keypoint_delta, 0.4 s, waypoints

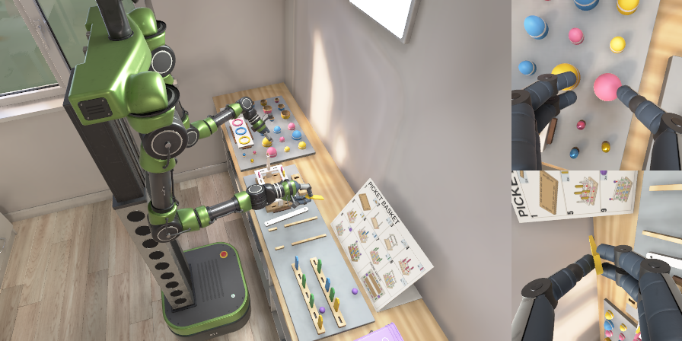R 143 1067 885, 72 65 24, -61 76 -22, 1, tips 0 -9 145, 12 8 146, -12 9 146. L -8 1166 1395, 39 87 29, 40 12 -91, 43, tips 0 31 145, 12 -30 146, -12 -29 146. Base. Camera 2070, -5 71 70, 100 7 0

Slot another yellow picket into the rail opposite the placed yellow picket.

R407465614458544495457531501t500509496i500493497m500493497 L500500500502500496498499504t500500500i500500500m500500500 B500500500
